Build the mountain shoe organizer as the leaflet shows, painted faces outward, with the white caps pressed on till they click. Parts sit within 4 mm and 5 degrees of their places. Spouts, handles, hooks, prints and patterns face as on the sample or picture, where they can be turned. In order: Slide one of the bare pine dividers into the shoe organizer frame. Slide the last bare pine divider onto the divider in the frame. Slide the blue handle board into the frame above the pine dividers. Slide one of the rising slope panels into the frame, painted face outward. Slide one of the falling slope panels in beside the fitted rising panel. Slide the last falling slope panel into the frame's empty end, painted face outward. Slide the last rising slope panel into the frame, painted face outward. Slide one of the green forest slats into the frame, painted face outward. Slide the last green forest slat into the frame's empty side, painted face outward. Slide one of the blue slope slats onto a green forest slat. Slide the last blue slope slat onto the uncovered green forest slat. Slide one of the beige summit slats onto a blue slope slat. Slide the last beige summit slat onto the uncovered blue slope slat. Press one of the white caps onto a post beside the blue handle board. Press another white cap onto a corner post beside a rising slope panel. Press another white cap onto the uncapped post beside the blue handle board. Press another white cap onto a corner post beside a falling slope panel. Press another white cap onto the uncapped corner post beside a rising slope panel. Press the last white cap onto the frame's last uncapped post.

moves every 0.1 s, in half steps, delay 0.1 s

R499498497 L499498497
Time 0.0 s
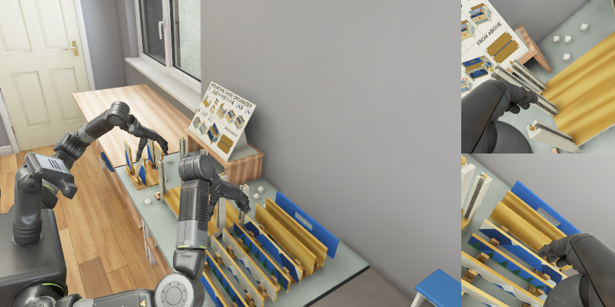C529 R501655444500600500585500553096t515488623i521606624m504606625r487607622l472604602e476652366 L426658532500600500415500447096t515512623i521394624m504394625r487393622l472396602e342653536

hold
Ri501500500r500489501l500498501
Ri502500500m501500500r500458494l502476507
Ri502500500m502500500r502437467l506446496
Rm502500500r503449447l507439468
Rr502477457l505461455
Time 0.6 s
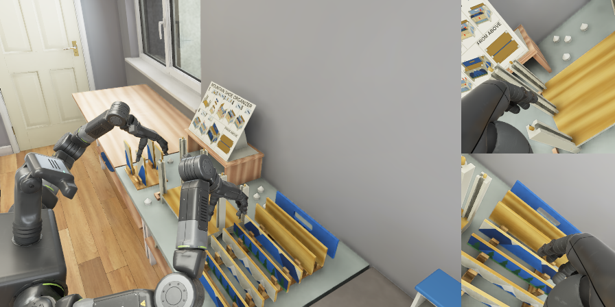C529 R501655444500600500585500553096t515488623i523605624m505606625r488563614l474577609e476652366 L426658532500600500415500447096t515512623i521394624m504394625r487393622l472396602e342653536

Rl501489465
Rr500500496l500500486
Rr500500498l500502495
Rr500500498l500501497
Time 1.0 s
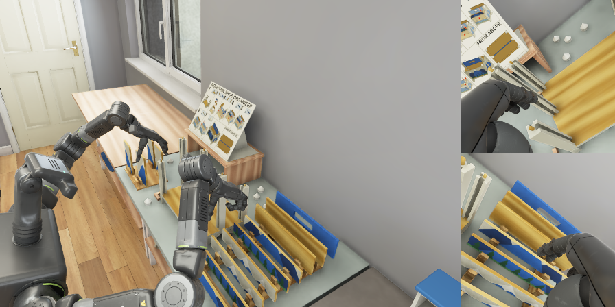C529 R501655444500600500585500553096t515488623i523606624m506606625r490540571l478538563e476652366 L426658532500600500415500447096t515512623i521394624m504394625r487393622l472396602e342653536

Rr500500498 Li501500500r500511501l500502501
Rr500500498l501500498 Li502500500m501500500r500542494l502524507
Rr500500498 Li502500500m502500500r502563467l506554496
Lr503551448l507561468
Rr500501499 Ll505539455
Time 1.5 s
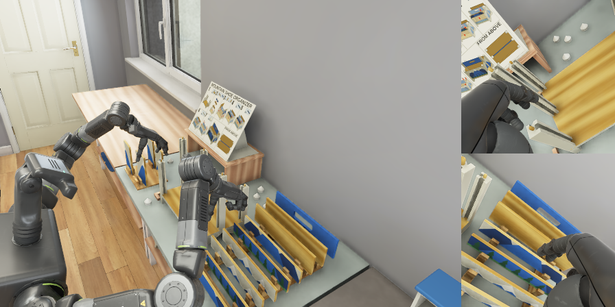C529 R501655444500600500585500553096t515488623i523606624m506606625r490540568l479539560e476652366 L426658532500600500415500447096t515512623i523395624m505394625r488437613l474423609e342653536

Rr500501499 Ll501511465
Ll500499484
Lr500499495l500499494
R498494496 L498492496l501500497
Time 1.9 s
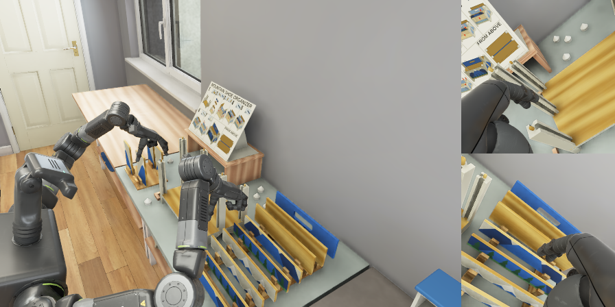C529 R501655444500600500585500553096t515488623i523606624m506606625r490540566l479539560e476652366 L426658532500600500415500447096t515512623i523394624m506394625r490461571l478461563e342653536

R496484495e495484497 L498484496e507498500
R496470495501500498500e490468494 L496472495501500498500e508490498
R496458495e485454491 L496460495e509480496
R495454497e482450494 L494452494e510472494
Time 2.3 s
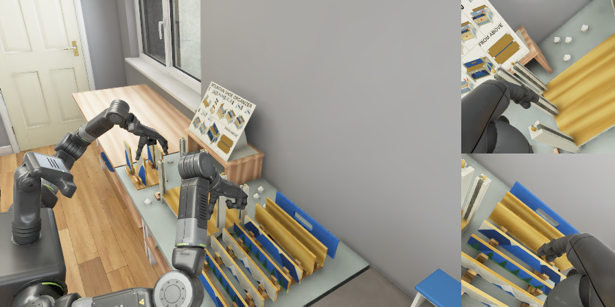C529 R501652443500600500585500553096t515488623i523606624m506606625r490540566l479539560e475649366 L426655532500600500415500447096t515512623i523394624m506394625r490460566l479461560e343653536

R495452497e480450498 L498450496e511468493
R498454499e482450499 L499454497e508468491
R499456497e483452497 L500456500e506464490
R499458497e484452495 L498458499e501464491
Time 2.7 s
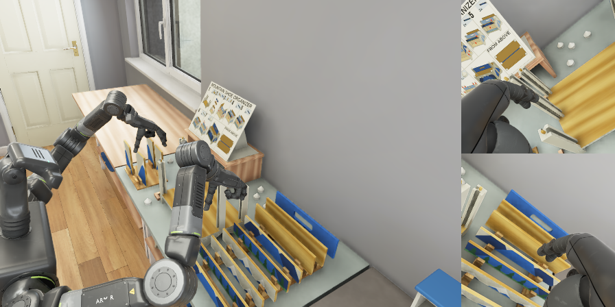C529 R500643443501600500585499553096t515488623i523606624m506606625r490540566l479539560e472639365 L425646531501600500415501447096t515512623i523394624m506394625r490460566l479461560e344646534

R499452497e484448495 L499452497501500498500e502460489
R499452497e483446497 L499452497e502458489
R499448497e483442497 L499448497e502454489
R499450497e483444497 L499448497e502452489
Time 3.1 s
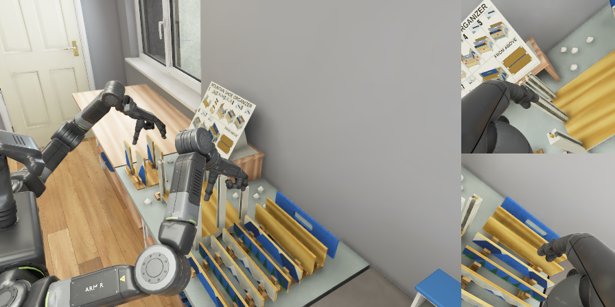C529 R500634443501600500585499553096t515488623i523606624m506606625r490540566l479539560e468628364 L425637531501600500415501447096t515512623i523394624m506394625r490460566l479461560e344639532

R500450500e485444498 L499448497e504452489
R501450498e485444498 L501450498e503452490
R501452498e487444499 L501452498e503454490
R499450497e487446499 L501450498e503452490
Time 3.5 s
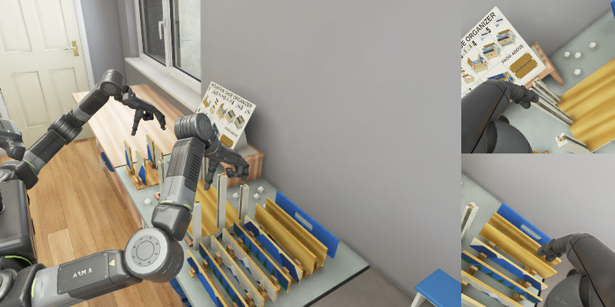C529 R500624443501600500585500553096t515488623i523606624m506606625r490540566l479539560e465617364 L425627531501600500415501447096t515512623i523394624m506394625r490460566l479461560e345629530

R499450497e487446499 L499450497e503454490
R499454497e488450500 L499452497e505456491
R501458498e490454501 L499458497e505462491
R500458500e492456502 L500456500e507462492
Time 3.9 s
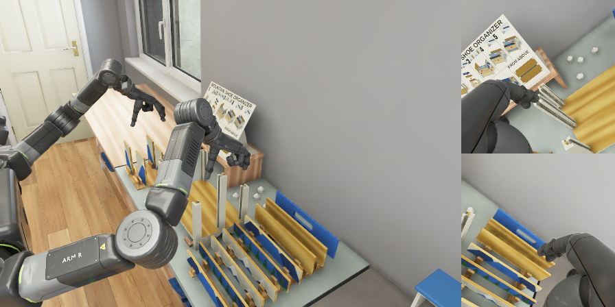C529 R500615443501600500585500553096t515488623i523606624m506606625r490540566l479539560e463606364 L425618531501600500415501447096t515512623i523394624m506394625r490460566l479461560e345621528

R500456500e492452502 L500456500499500502500e506458494
R499452497e491448499 L499450497e507456492
R499454497e493452500 L499456497e506460494
R499454497e493452500 L499454497e506460494
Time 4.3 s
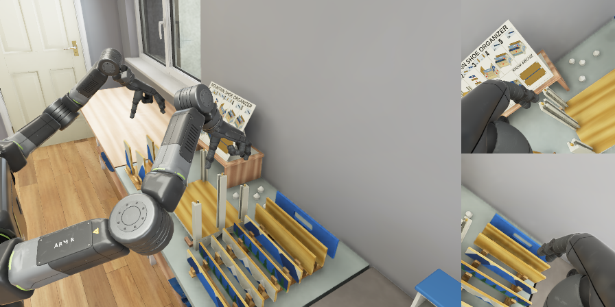C529 R501607444500600500585500553096t515488623i523606624m506606625r490540566l479539560e461597364 L425610532500600500415500447096t515512623i523394624m506394625r490460566l479461560e346613527

R501456498e495454501 L501456498e508462495
R501454498e495450501 L501454498e510462494
R499456497e496452500 L499454497e509464496
R499462497e498456499 L499460497e508468498
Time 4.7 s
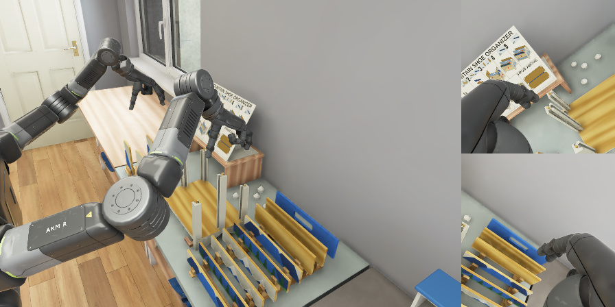C529 R501598444501600500585500553096t515488623i523606624m506606625r490540566l479539560e460587364 L426601532500600500415500447096t515512623i523394624m506394625r490460566l479461560e347605526

R499470497e499464497 L499470497e507478497
R499480497e500476500 L499480497e508490498
R498492496499500502500e500490500 Le508500495
hold
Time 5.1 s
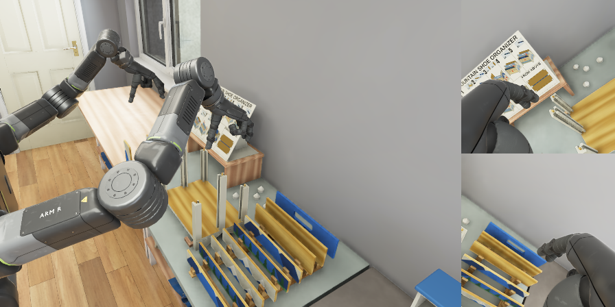C529 R501593444501600500585499553096t515488623i523606624m506606625r490540566l479539560e459580363 L426596532500600500415500447096t515512623i523394624m506394625r490460566l479461560e348601526

R498496496
hold
hold
B501500501
B506503503
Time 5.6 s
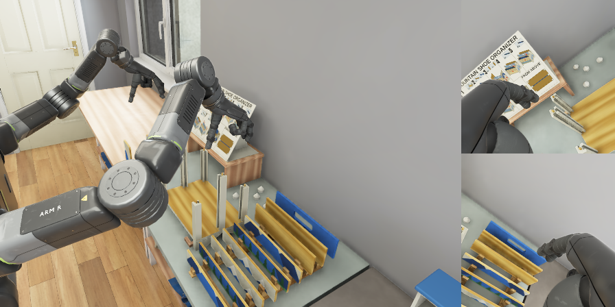C529 R501593444500600499585500553096t515488623i523606624m506606625r490540566l479539560e460580363 L426596532500600500415500447096t515512623i523394624m506394625r490460566l479461560e349601526

B516507508
B527511513
R504502509500500500500 B536515518
L507506511499500502500 B543519521
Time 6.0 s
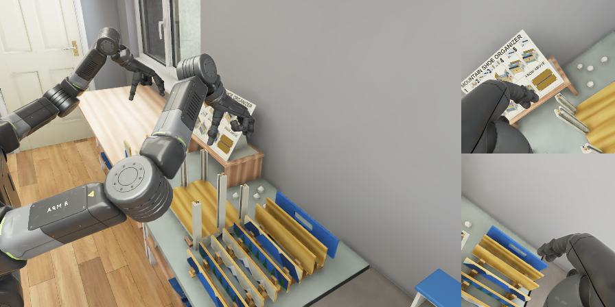C529 R503592450500600500584500554096t515488623i523606624m506606625r490540566l479539560e464580371 L426595536501600500416501446096t515512623i523394624m506394625r490460566l479461560e350601531

B550522525
B555524527
R497496501 B557525528
B556525528
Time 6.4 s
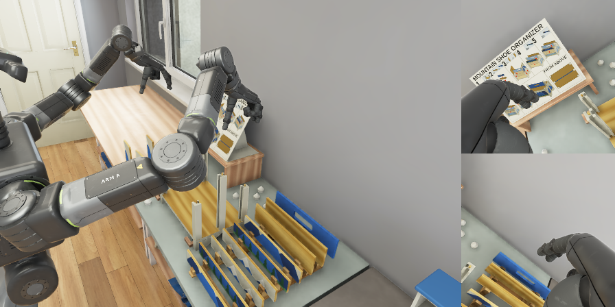C529 R512593479500600500580500560096t515488623i523606624m506606625r490540566l479539560e478580396 L429596561500600500420500440096t515512623i523394624m506394625r490460566l479461560e353601548

B555524528
B552523526
B545520522
B539517520
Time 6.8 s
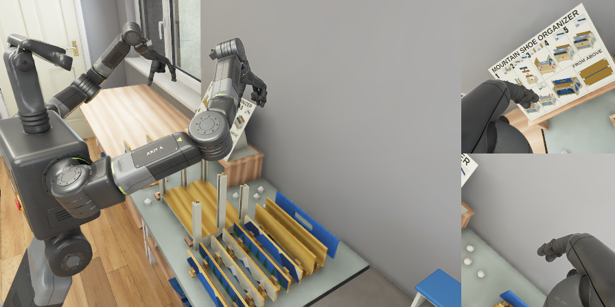C529 R519593513500600500575500566096t515488623i523606624m506606625r490540566l479539560e491580426 L430596587500600500425500434096t515512623i523394624m506394625r490460566l479461560e355601568

L497494493 B530513515
B521509511
B510504505
hold
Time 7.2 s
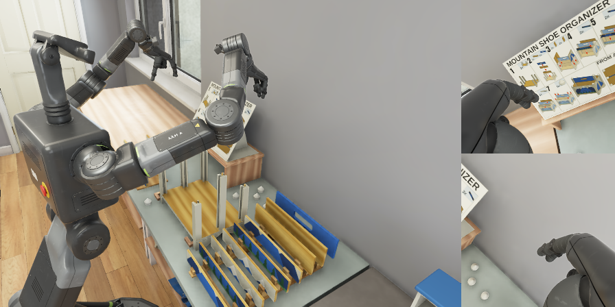C529 R521593533500600500572500569096t515488623i523606624m506606625r490540566l479539560e498580444 L429596603500600499428500431096t515512623i523394624m506394625r490460566l479461560e355601580

hold
hold
hold
hold
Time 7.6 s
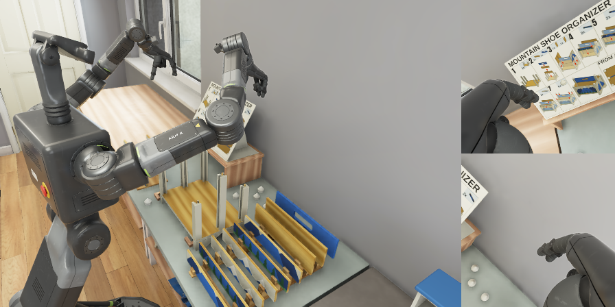C529 R521592532500600500572500570096t515488623i523606624m506606625r490540566l479539560e498580445 L429595602500600500428500430096t515512623i523394624m506394625r490460566l479461560e355601581

hold
hold
hold
hold
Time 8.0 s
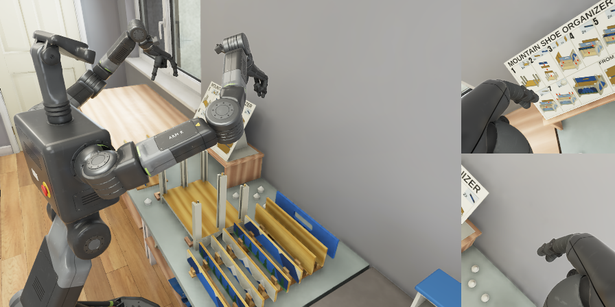C529 R522593534500600500572500570096t515488623i523606624m506606625r490540566l479539560e498580446 L429596604500600500428500430096t515512623i523394624m506394625r490460566l479461560e355601581

hold
hold
hold
R497500501503500502500
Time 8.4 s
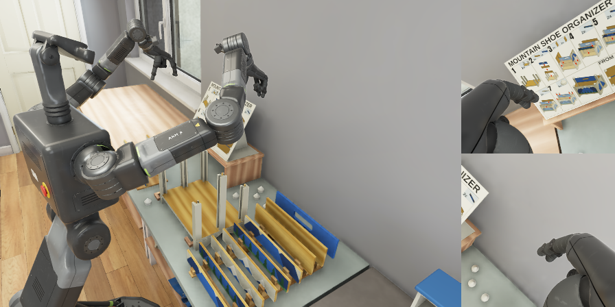C529 R521592533500600500572500570096t515488623i523606624m506606625r490540566l479539560e498580445 L429595603500600500428500430096t515512623i523394624m506394625r490460566l479461560e355601581

R492498502506500506500
R485496505510502511500e500498496
R480496509512502514500e500494493
R476496513517502519500e502494489
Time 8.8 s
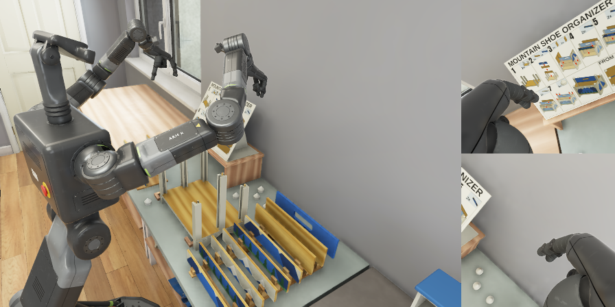C529 R520593534497600503572500569096t515488623i523606624m506606625r490540566l479539560e498580445 L429596603500600500428500430096t515512623i523394624m506394625r490460566l479461560e355601581

R469492517521502524500e503496488
R465490519524504530500e503498483
R461488519527506537500e504496481
R457482518530508543500e505496480
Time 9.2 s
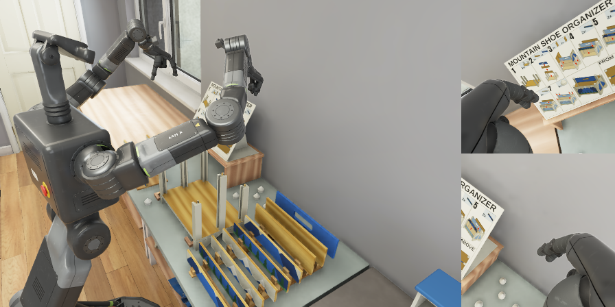C529 R514592538482597516573502568096t515488623i523606624m506606625r490540566l479539560e499579442 L429596603500600500428500430096t515512623i523394624m506394625r490460566l479461560e355601581

R452474518531510549500e505496475
R450468517532514556500e505496475
R451460515531516565500e505496473
R455454513532518572500e505496473
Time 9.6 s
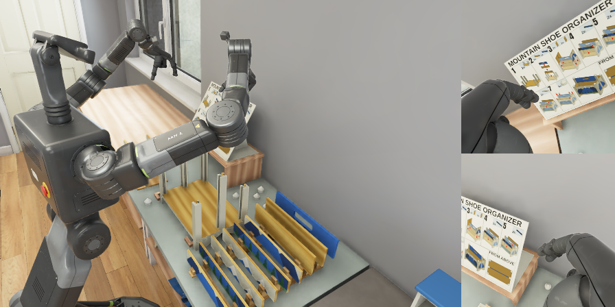C529 R504587543455581537575513565096t515488623i523606624m506606625r490540566l479539560e500578437 L429595603500600500428500430096t515512623i523394624m506394625r490460566l479461560e355601581

R459442510532520579500e506498471
R468432507531522586500e503494467
R478426501528524594500e504496465
R496422495527526600500e504496463
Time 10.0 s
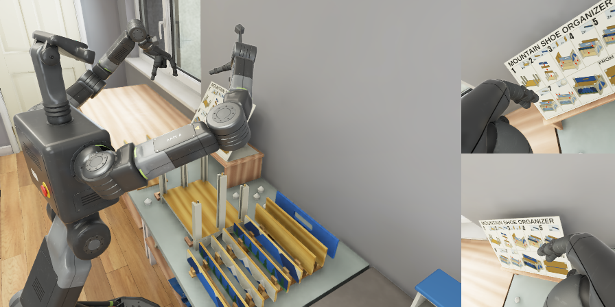C529 R495575547429540557570538560096t515488623i523606624m506606625r490540566l479539560e501577431 L429595603500600500428500430096t515512623i523394624m506394625r490460566l479461560e355601581

R511420490524528605500e504500463
R533420484522530611500e502498462
R553424478520530619500e503502460
R575436472520530623500e501502459
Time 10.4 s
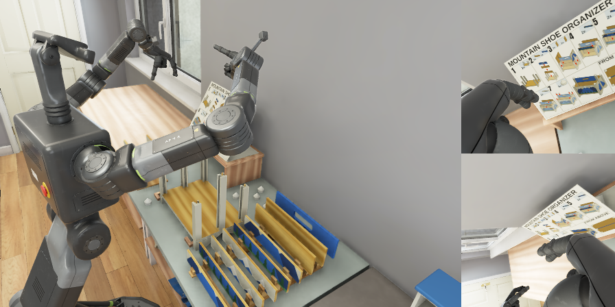C529 R497558547435479573543569558096t515488623i523606624m506606625r490540566l479539560e501576424 L429596603500600500428500430096t515512623i523394624m506394625r490460566l479461560e355601581

R590452465519530628500e501504459
R609470458518532630500e499504458
R620490450519532632500e499504458
R627514443518532634500
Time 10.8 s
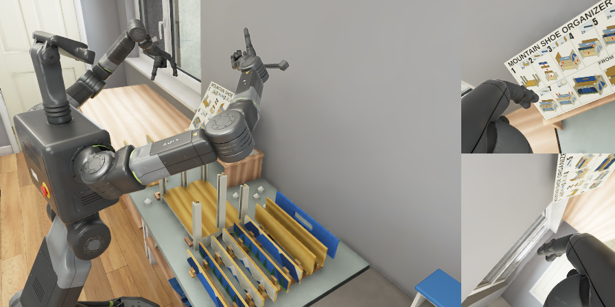C529 R516546541490435576490576564096t515488623i523606624m506606625r490540566l479539560e501576415 L429596603500600500428500430096t515512623i523394624m506394625r490460566l479461560e355601581

R626540437519534637500
R620564432520534635500
R609586425522536632500
R595604422521538629500
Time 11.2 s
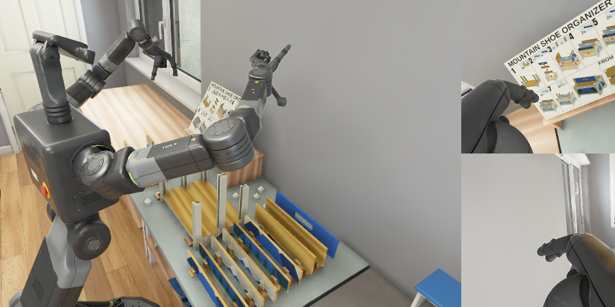C529 R544553529562452562452538579096t515488623i523606624m506606625r490540566l479539560e501577407 L429595603500600500428500430096t515512623i523394624m506394625r490460566l479461560e355601581

R576620419522540627500
R554628421520542623500
R534636420519542621500
R513634419519544613500e495510469
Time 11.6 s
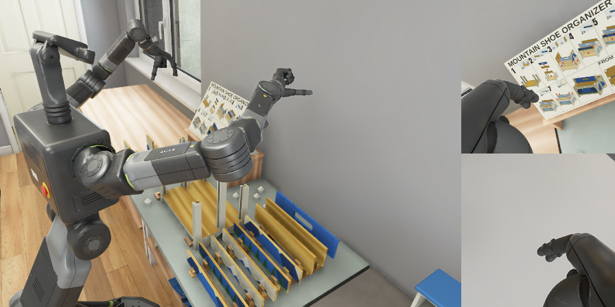C529 R561579513592515537465486593096t515488623i523606624m506606625r490540566l479539560e500579399 L429595603500600500428500430096t515512623i523394624m506394625r490460566l479461560e355601581

R496634416516548610500e494514466
R484624414514554606500e493514468
R478608412512556598500
R477586417510556585500
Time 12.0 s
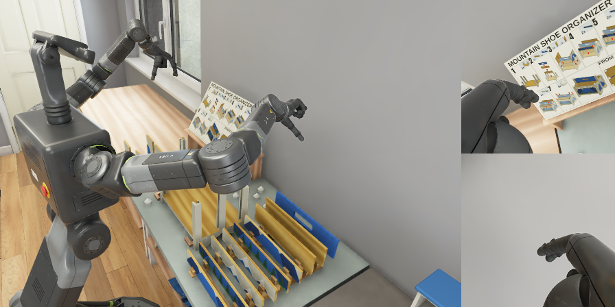C529 R562607496566574516515466593096t515488623i523606624m506606625r490540566l479539560e499582392 L429595603500600500428500430096t515512623i523394624m506394625r490460566l479461560e355601581

R480564423506552569500
R485546431503548553500
R488532437501544542500e496518479
R490524443500540535500e499518486
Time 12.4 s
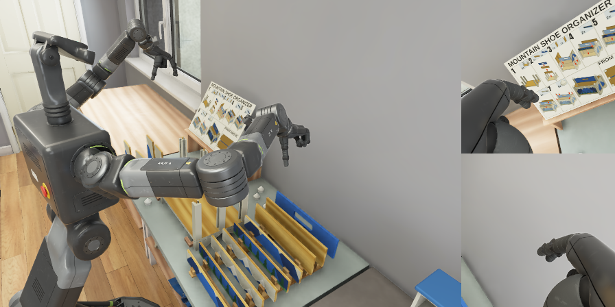C529 R557623480526596504559480578096t515488623i523606624m506606625r490540566l479539560e498586387 L429595603500600500428500430096t515512623i523394624m506394625r490460566l479461560e355601581

R491518448500534528500e498516485
R492514455498528522500e497512486
R493508465499522518500
R494506475499518513500
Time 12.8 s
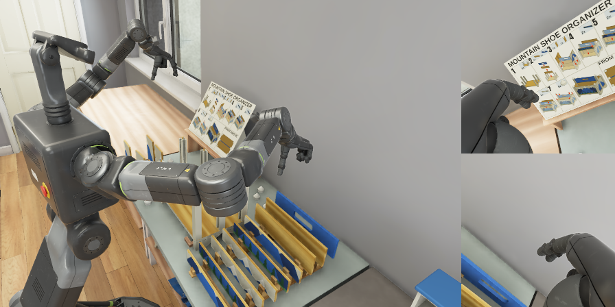C529 R554627470507600501579494561096t515488623i523606624m506606625r490540566l479539560e497589384 L429595603500600500428500430096t515512623i523394624m506394625r490460566l479461560e355601581

R496502484499512509500
R496500491
hold
hold
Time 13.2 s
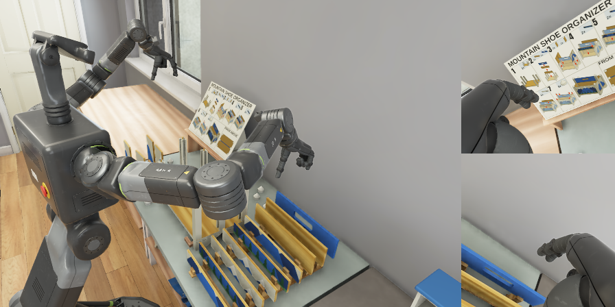C529 R554629466500600500584500554096t515488623i523606624m506606625r490540566l479539560e497590383 L429595603500600500428500430096t515512623i523394624m506394625r490460566l479461560e355601581

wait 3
R496494500
hold
hold
R496496500
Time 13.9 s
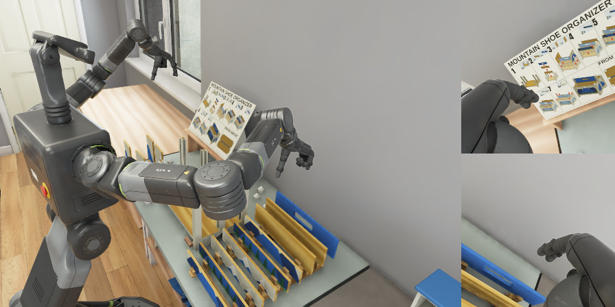C529 R553628466500600500584500554096t515488623i523606624m506606625r490540566l479539560e497590383 L429595603500600500428500430096t515512623i523394624m506394625r490460566l479461560e355601581

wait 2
R500510500t500504501i500493501m500496500 L489508498t500496501i501507501m500504500
R503524502t500510501i500487501m500490500 L479518497500502500500t500490501i501513501m500510500
R506542506t500511501i501486501m500488500 L464534495500504500500t500489501i500514501m500512500
R508550507t500513500i501488500m500488500 L452548495500506500500t500487500i500512500m500512500
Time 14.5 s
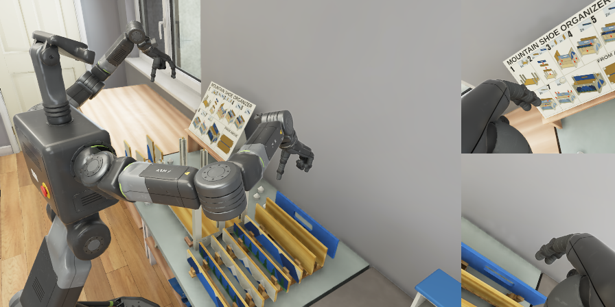C529 R554631466500600500584500554088t515495624i523595626m506599625r490540566l479539560e497591383 L427598602500600500428500431087t515505624i524405626m506401625r490460566l479461560e354602581

R508556507t500512500i500489500m500488500 L443558494500506500500t500488500i500511500m500512500
R509556508t500513500i500489500m500488500 L440560492500506500500t500487500i500511500m500512500
R509556508t500513500i500489500m500488500 L440560492500506500500t500487500i500511500m500512500
R510556506t500512500i500490500m500488500 L442560491498506499500t500488500i500510500m500512500
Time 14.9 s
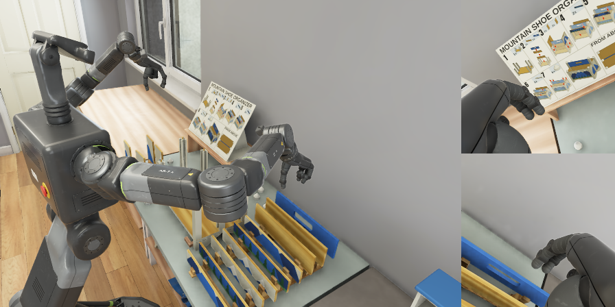C529 R556642468500600500584500554058t515510624i524581626m506584625r490540566l479539560e498593384 L417609601500600500425500434057t515490624i524419626m506416625r490460566l479461560e341610581

R512558507t500509500i500495500m500493500 L442560491498508499500t500491500i500505500m500507500
R512556507501502498500t500502500i500496500m500495500 L444558492t500498500i500504500m500505500
R510556506t500502500m500497500e509508517 L441558493500506500500t500498500m500503500
R510556506t500503499i500496499m500497499r500500499e509506520 L442560491500506500500t500497499i500504499m500503499r500500499l500500499
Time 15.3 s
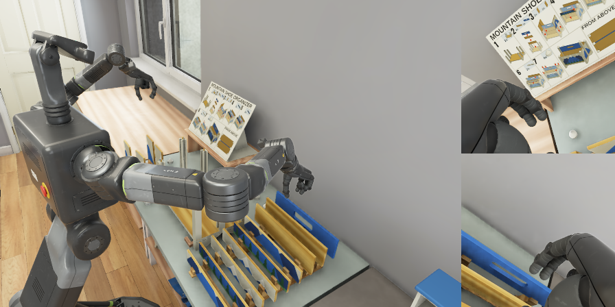C529 R559654470500600500585500553040t515519624i524573626m506574625r490540566l479539560e500596387 L406621600500600500422500437039t515481624i524427626m506426625r490460566l479461560e324616577

R510554506500500500500t501514497i499492498m500493498r500500497l500500498 L442558491500508500500t501486497i499508498m500507498r500500497l500500498
R510556506t500502500i500499500m500499500r500500499l500499500 L442560491500506500500t500498500i500501500m500501500r499500500l500499500
R511556504t500497501i500503501r500500501l500500501e510528518 L442560491500506500500t500503501i500497501r500500501l500500501
R510558506 L442560491500506500500l500500501
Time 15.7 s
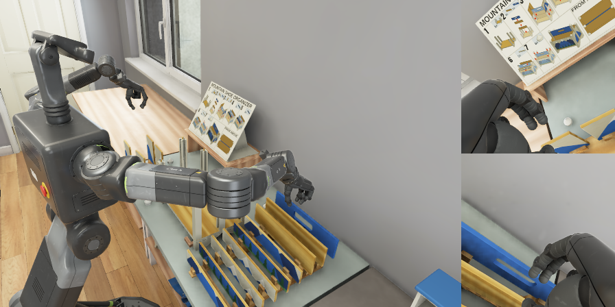C529 R561665471500600500585500553028t516526623i523568625m506570625r490540565l479539559e502597391 L395633598500600500420500441028t516474623i523432625m506430624r490460565l479461559e306614570

R510558506 L442560491498506499500
R510556506 L442560491498506499500
R509546505 L444558492500506500500
R506536501 L449554493500506500500
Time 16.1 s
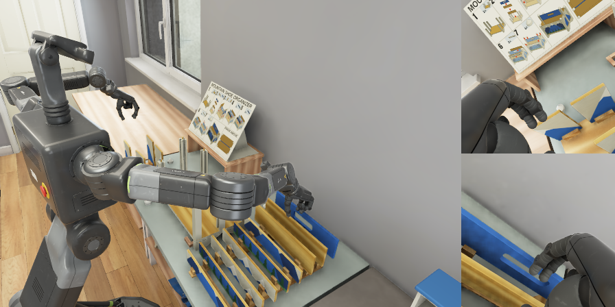C529 R563677472500600500585500553036t515521624i524572626m506572625r490540566l479539560e504602395 L384645597500600500417500444035t515479624i524428626m506428625r490460566l479461560e291603559

R502520501 L459544494500506500500
L471530494
L485514498e492498490
Le498502496
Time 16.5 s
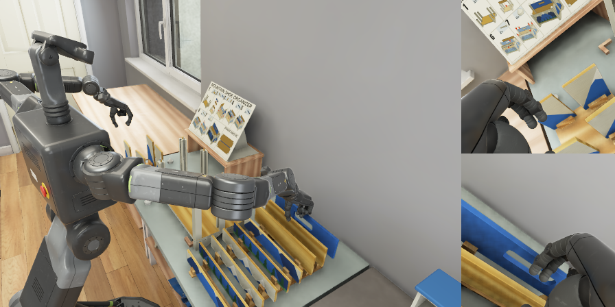C529 R563681473500600500585500553036t515521624i524572626m506572625r490540566l479539560e504604397 L377653596500600500415500447036t515479624i524428626m506428625r490460566l479461560e286595551

Re501496503
hold
hold
hold
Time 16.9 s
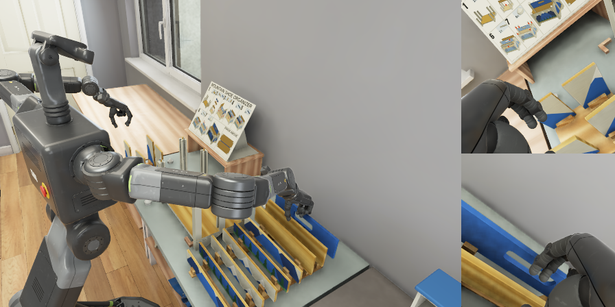C529 R563680473500600500585500553036t515521624i524572626m506572625r490540566l479539560e504604397 L377653596500600500415500447036t515479624i524428626m506428625r490460566l479461560e286595551

hold
hold
R501500498
hold
hold
R501498498
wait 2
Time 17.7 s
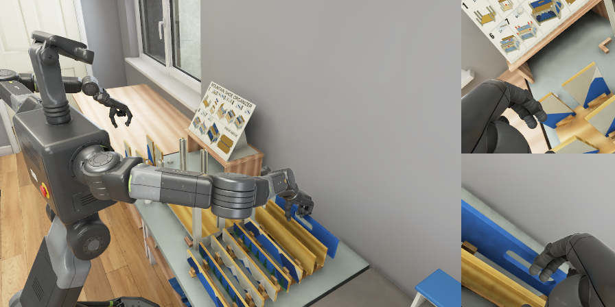C529 R564681472500600500585500553036t515521624i524572626m506572625r490540566l479539560e504604397 L377653596500600500415500447036t515479624i524428626m506428625r490460566l479461560e286595551

R500506500t500505500i500494500m500495500
R500512500
R500520500t500505500i500494500m500495500
R500522500t500504500i500494500m500495500
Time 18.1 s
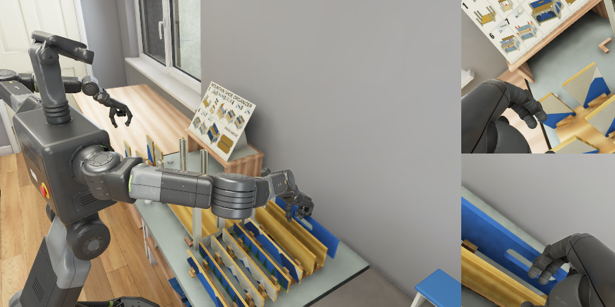C529 R564682472500600500585500553027t515525624i524567626m506567625r490540566l479539560e505604397 L377653596500600500415500447036t515479624i524428626m506428625r490460566l479461560e286595551

R500524500t500504500i500494500m500495500
R500522500t499504500i500494500m500495500
R500516500t499504500i500494500m500495500
R500510500t500504500m500495500
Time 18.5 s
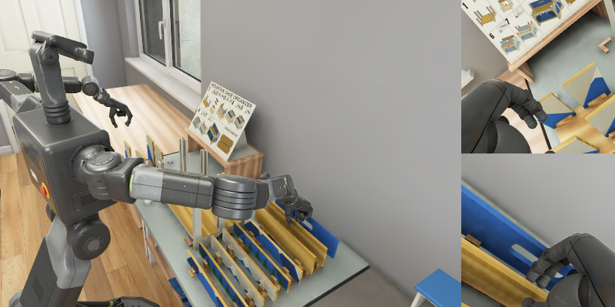C529 R564687473500600500585500553016t515530624i524560626m506562625r490540566l479539560e505606399 L377653596500600500415500447036t515479624i524428626m506428625r490460566l479461560e286595551

Rt500505500m500495500
Rt500505500
Rt500503500m501500500
Rt501511496i499492497m500495497r500500498l500500499
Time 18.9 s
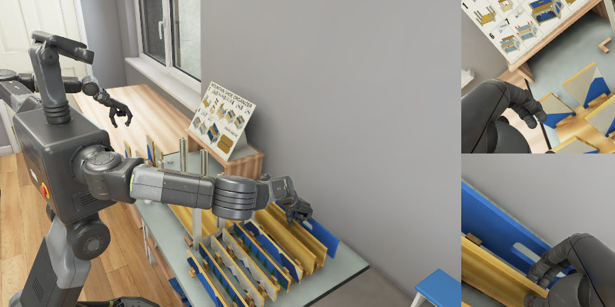C529 R564688473500600500585500553008t515534625i524557626m506557625r490540566l479539560e505607399 L377653596500600500415500447036t515479624i524428626m506428625r490460566l479461560e286595551

Rt502520492i498487495m499490495r500500497l500500497
Rt502521491i497487495m499489495l501500497
Rt502520492r500500497
Rt502519493m500491496r500500497l501501498
Rt502518493i498489496l501500498
